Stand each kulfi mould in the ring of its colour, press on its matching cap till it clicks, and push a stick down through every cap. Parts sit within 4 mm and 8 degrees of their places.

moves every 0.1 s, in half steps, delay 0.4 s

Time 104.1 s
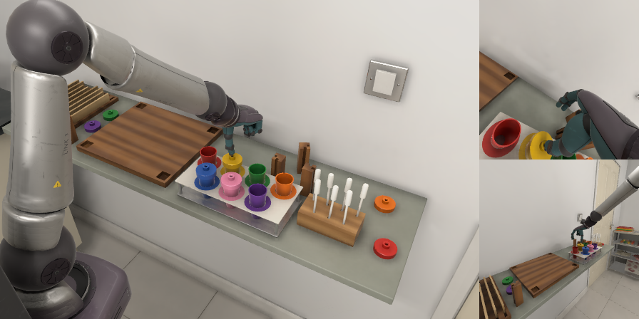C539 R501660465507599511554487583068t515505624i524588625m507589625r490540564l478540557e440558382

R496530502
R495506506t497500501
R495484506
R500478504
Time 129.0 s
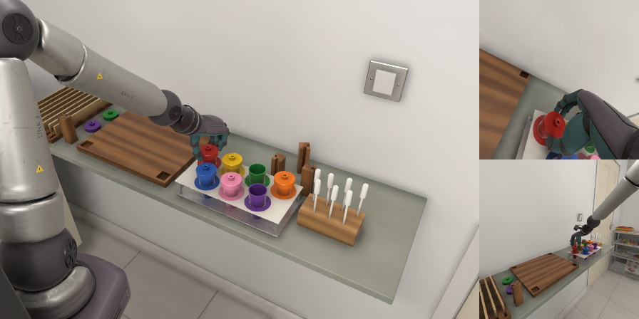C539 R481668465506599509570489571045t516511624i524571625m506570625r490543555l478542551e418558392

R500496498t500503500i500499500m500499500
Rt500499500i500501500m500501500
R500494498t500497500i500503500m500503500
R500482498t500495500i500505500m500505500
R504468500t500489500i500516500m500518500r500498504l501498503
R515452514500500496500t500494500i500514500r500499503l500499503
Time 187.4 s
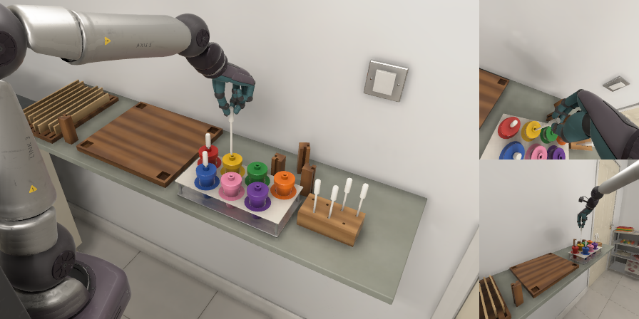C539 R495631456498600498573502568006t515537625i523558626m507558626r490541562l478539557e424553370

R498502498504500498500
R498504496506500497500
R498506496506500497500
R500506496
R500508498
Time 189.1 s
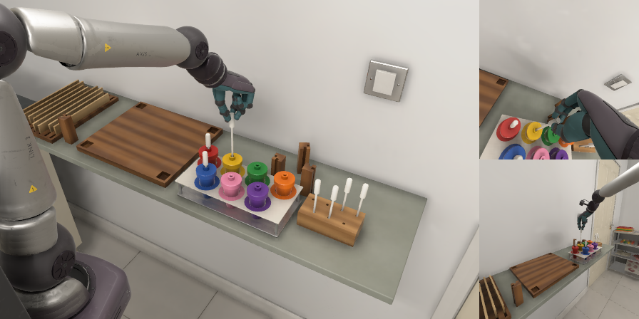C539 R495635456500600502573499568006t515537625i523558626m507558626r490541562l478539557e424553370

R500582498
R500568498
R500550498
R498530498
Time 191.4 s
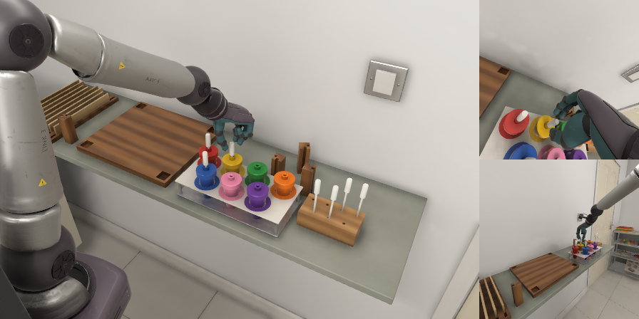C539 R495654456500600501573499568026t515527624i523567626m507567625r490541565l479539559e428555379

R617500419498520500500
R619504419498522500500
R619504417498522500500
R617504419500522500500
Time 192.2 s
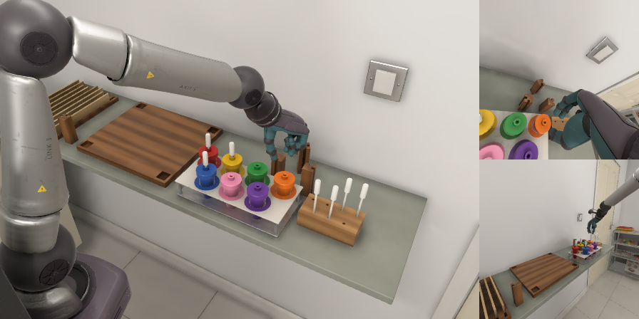C539 R524647437500600500583500556026t515527624i523567626m507567625r490540566l479539559e436556377

hold
R507508493
R500500498
hold
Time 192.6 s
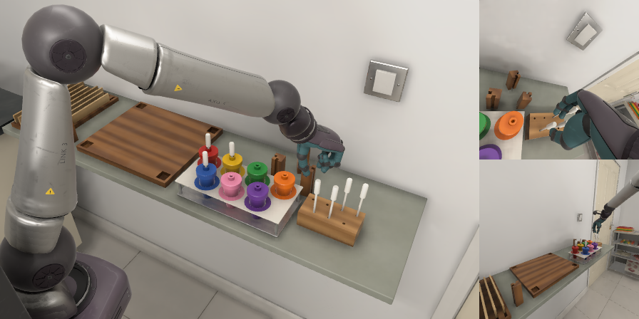C539 R542650424500600500588500547026t515527624i523567626m507567625r490540566l479539559e445558378

hold
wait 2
R496498500
hold
hold
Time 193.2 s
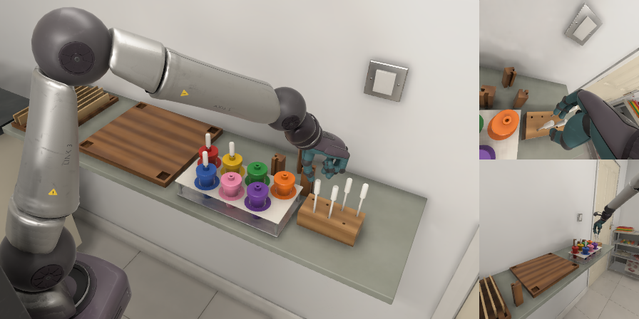C539 R544652423500600500588500547026t515527624i523567626m507567625r490540566l479539559e448559379

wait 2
R498514498t500504500i500493499m500495500
R498528498
R498534498t500504500i500494500m500495500
R498530498t500504500i500496500m500495500
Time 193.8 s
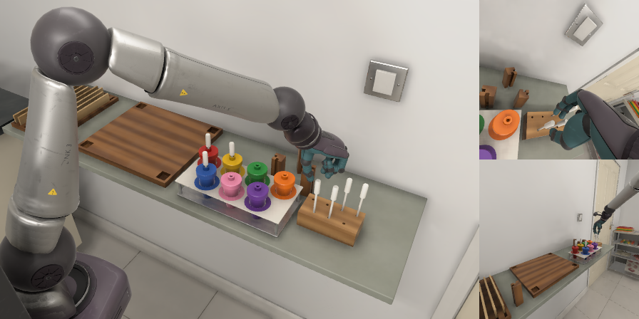C539 R544652423500600500588500547026t515527624i523567626m507567625r490540566l479539559e448559379

R500518496i500495500m500495500
Rt500504500i500495500m500494500
Rt500504500i500495500m500494500
Rt500504500i500495500m500494500
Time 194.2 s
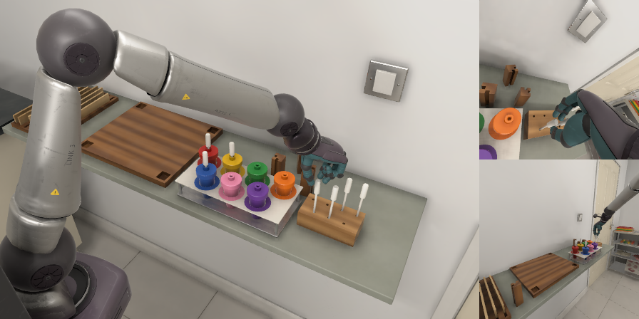C539 R544655423500600500588500547016t515530624i523561625m507562625r490540566l479539559e449560379

Rt500502499i500499499m500498499
R498496500t500503499i500499499r500501498l500500499
R498480500l500500498
R498458500r500500497
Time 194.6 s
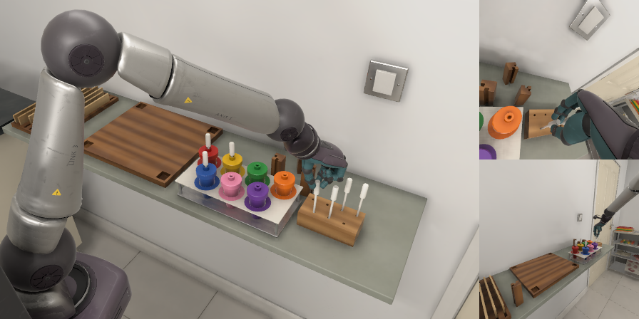C539 R544657423500600500588500547007t515534625i524555626m507555626r490540566l479539559e450560380

R498434498r500500498l500500498
R494418497
R480404504
R459398510500498500500
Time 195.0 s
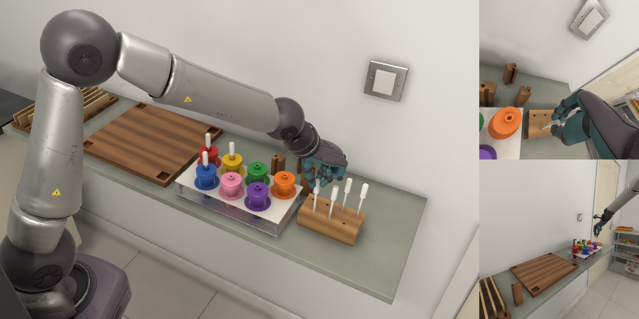C539 R544656423500600500588500547006t515534624i524555625m507555626r490541565l479539558e450560380

R430412519500494500500
R403434524500490500500
R385458529500486500500
R374472532502486500500
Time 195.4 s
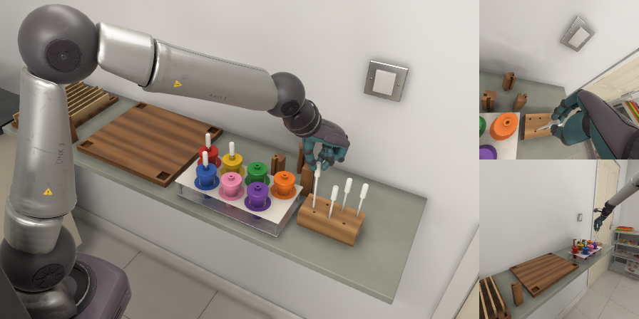C539 R542642424500600500588500547006t515534624i524555625m507556626r490540563l478539557e445558378

R372478533502484500500
R372482535502484500500
R376482534502486502500
R384486531502488502500
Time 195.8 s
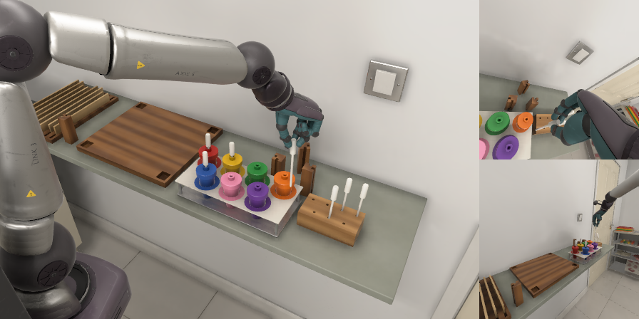C539 R527632428500600501586499552006t515534624i524555625m507556626r490540563l478539557e432554371

R411500525
R440516516
R469520509
hold
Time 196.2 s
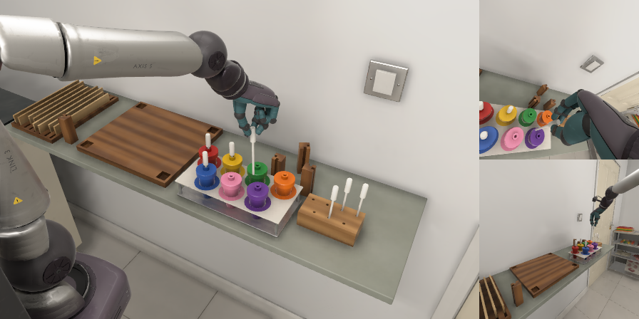C539 R505629434500600502581499559006t515534624i524555625m507556626r490540563l478539557e421552361

hold
Rt501504499
hold
hold
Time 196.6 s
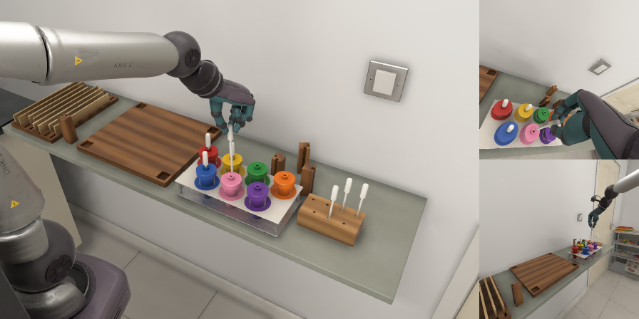C539 R495631437500600502579499561006t515534624i524555625m507556626r490540563l478539557e418552356

hold
hold
R502500498
hold
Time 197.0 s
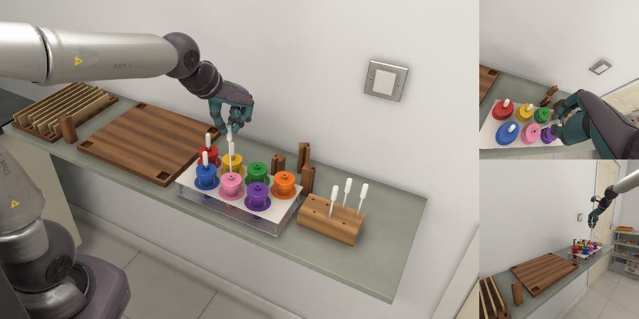C539 R495631437500600502579499561006t516534624i524555625m507556626r490540563l478539557e418552356

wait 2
R502504500498498500500
R504508500496498502500
R504512500
R502514500
R500518500
R500518498
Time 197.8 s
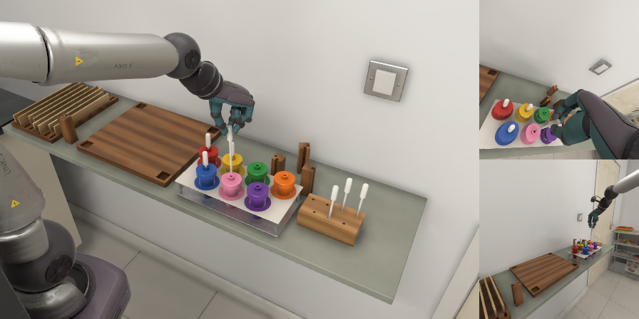C539 R495631437500600502579499561006t516534624i524555625m507556626r490540563l478539557e418552356

R500514498
hold
hold
hold
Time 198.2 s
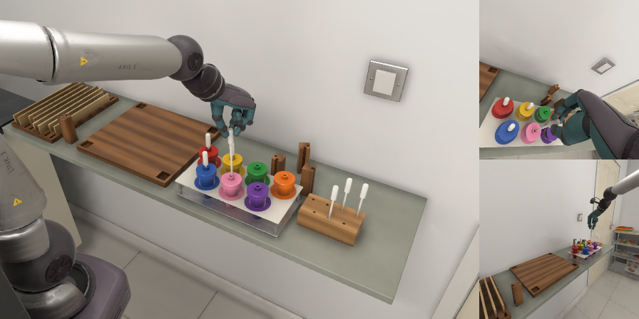C539 R496633438499600500579501561006t516534624i524555625m507556626r490540563l478539557e419552358

R500484500
R500470500
R500470500
hold
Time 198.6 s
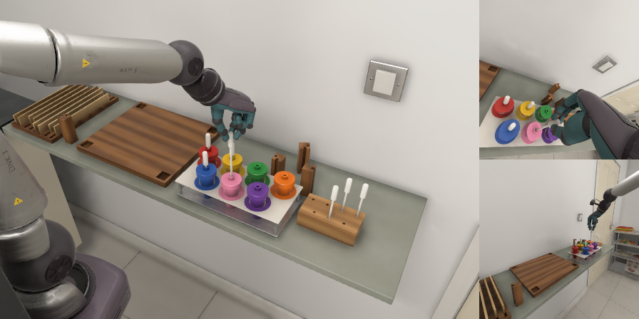C539 R496635438499600500579501561006t516534624i524555625m507556626r490540563l478539557e420552358

hold
R500498498
hold
hold
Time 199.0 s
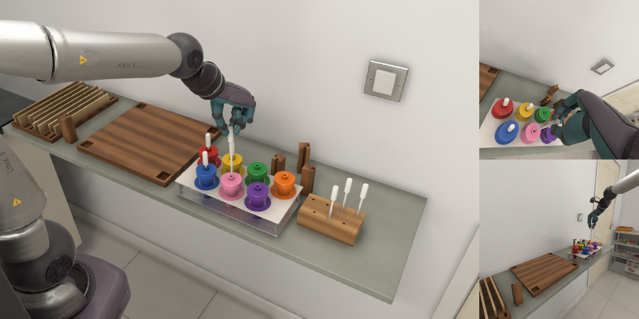C539 R496632438499600500579501561006t516534624i524555625m507556626r490540563l478539557e419552357

R500504498
R500508496502500502500
R500514498
R502516498
R500518498
R500518498
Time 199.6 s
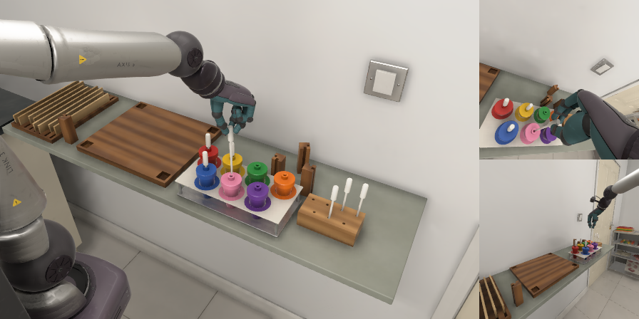C539 R496631438499600500579501561006t516534624i524555625m507556626r490540563l478539557e419552357

hold
R500506498
hold
hold
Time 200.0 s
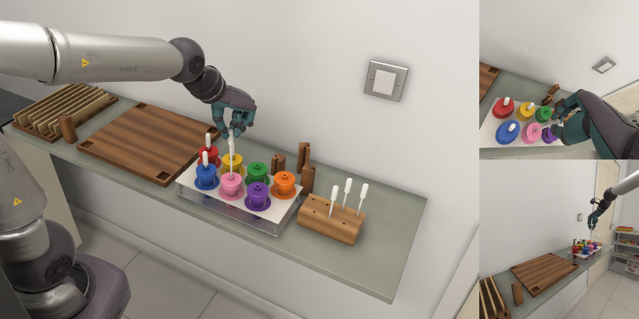C539 R496634438498600501579501562006t516534624i524555625m507556626r490540563l478539557e419552358

hold
R500484498
R500470498
R500470500
hold
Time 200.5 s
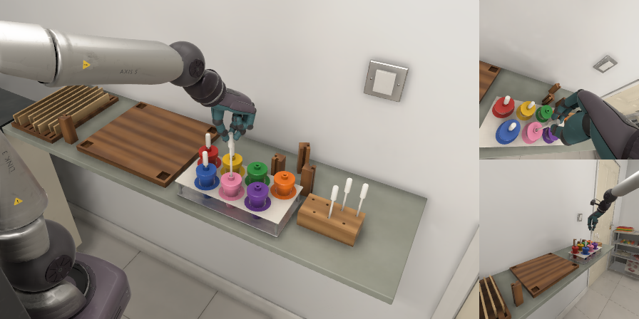C539 R496636437498600501579501561006t516534624i524555625m507556626r490540563l478539557e420552358

hold
hold
hold
R500502498498500500500
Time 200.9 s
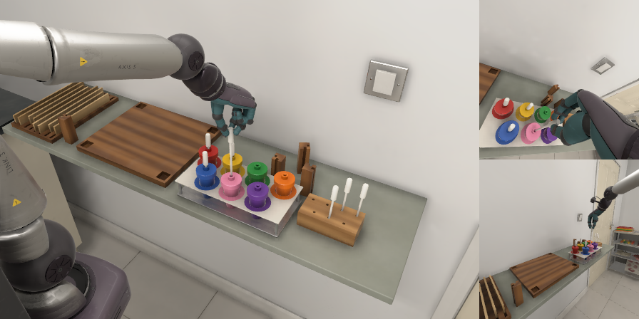C539 R496632437498600501579501561006t516534624i524555625m507556626r490540563l478539557e419552357

R500506498
R500510500
R500514500
R500516498
R500518498
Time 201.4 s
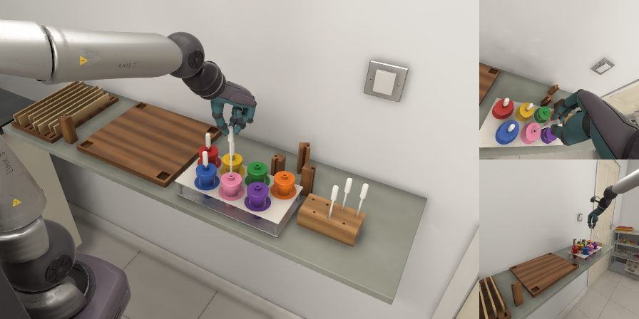C539 R496632438498600501579501561006t516534624i524555625m507556626r490540563l478539557e419552357

hold
hold
hold
hold
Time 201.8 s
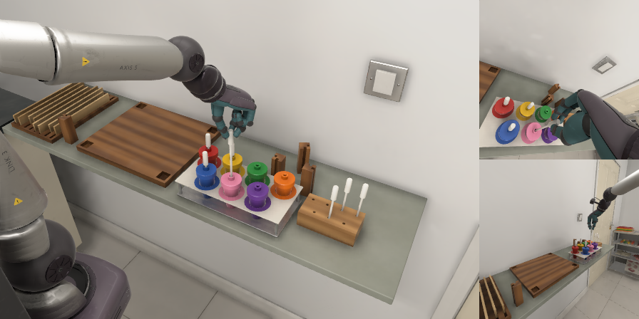C539 R496634438498600500579501561006t516534624i524555625m507556626r490540563l478539557e420552358

R500484498
R500472498
R500472498
hold
R500492500
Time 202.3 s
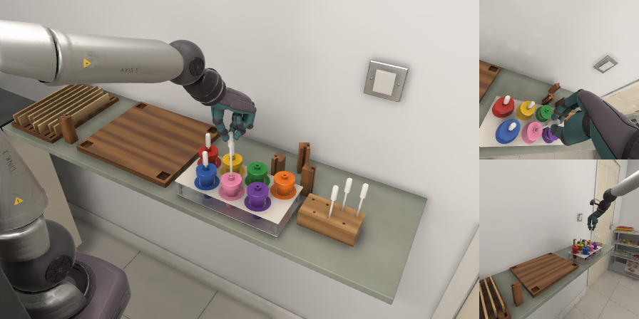C539 R496635438498600500579501561006t516534624i524555625m507556626r490540563l478539557e420552359

hold
hold
R500500498
R500502498
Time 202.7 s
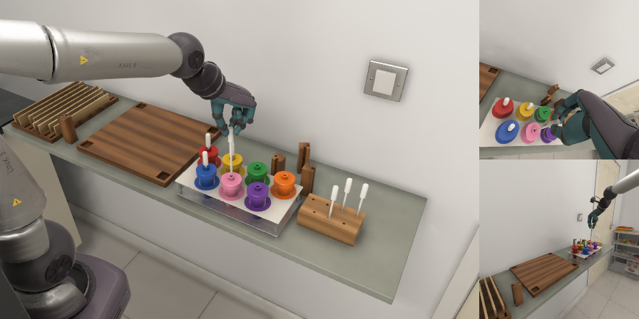C539 R496632437498600500579501561006t516534624i524555625m507556626r490540563l478539557e419552357

R500506498
R500510498
R500512498
R500516498
R500518498
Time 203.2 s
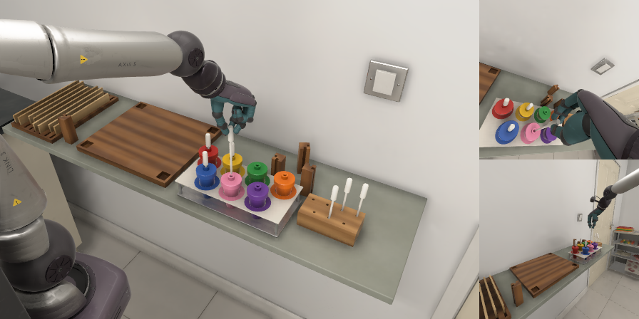C539 R496631438498600500579501561006t516534624i524555625m507556626r490540563l478539557e419552357

R500516498
hold
hold
hold
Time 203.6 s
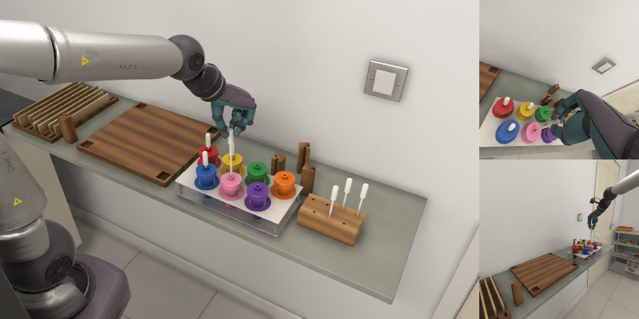C539 R496633438498600500579501561006t516534624i524555625m507556626r490540563l478539557e419552358

hold
R500484500
R500470500
R500470500
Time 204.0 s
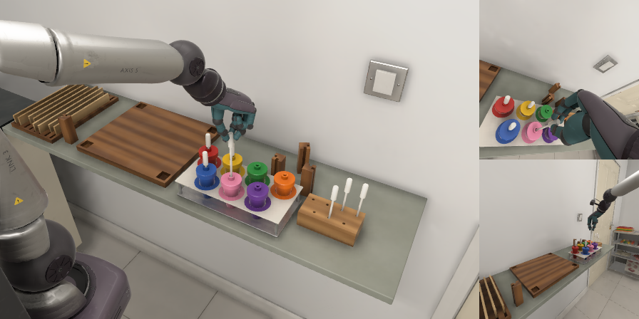C539 R496636438498600500579501561006t516534624i524555625m507556626r490540563l478539557e420552359

hold
R500494498
hold
hold
R500502498
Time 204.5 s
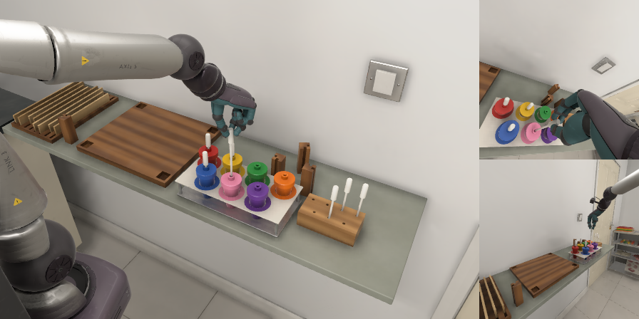C539 R496632438498600500579501561006t516534624i524555625m507556626r490540563l478539557e419552358

R500506498
R500510498
R500514498
R500516498
R500518498
hold
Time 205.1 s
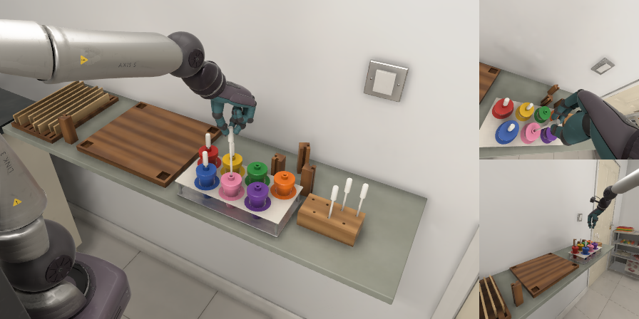C539 R496632438498600500579501561006t516534624i524555625m507556626r490540563l478539557e419552357

hold
hold
hold
R500484498
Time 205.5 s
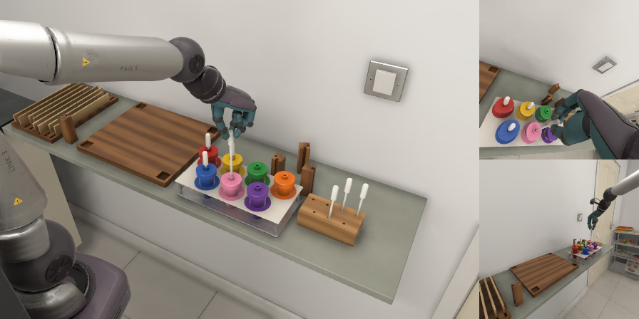C539 R496634438498600500579501561006t516534624i524555625m507556626r490540563l478539557e420552358

R500472498
R500472498
hold
R500492500
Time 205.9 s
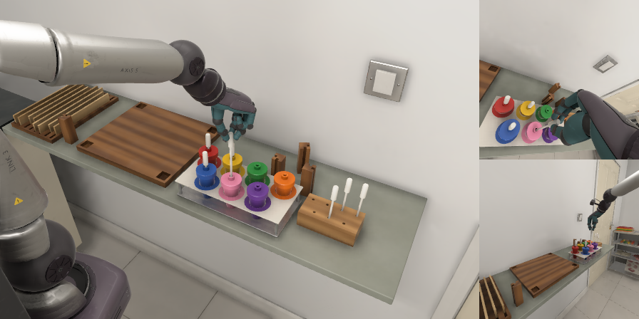C539 R496635438498600500579502561006t516534624i524555625m507556626r490540563l478539557e420552358

hold
hold
hold
R500504498
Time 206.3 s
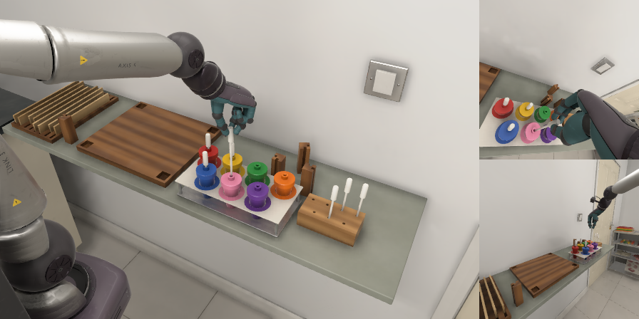C539 R496632437498600500579501561006t516534624i524555625m507556626r490540563l478539557e419552357

R500508498502502500500t499503499
R500512498
R500514498
R500516500
R500518500
